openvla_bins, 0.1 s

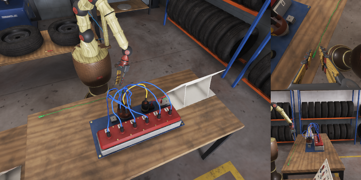R -139 -60 1301, -28 85 45, -76 -48 43, 26. Base. Camera 1059, 1 -66 -75

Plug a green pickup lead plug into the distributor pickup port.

128 132 131 140 147 130 51 128 128 128
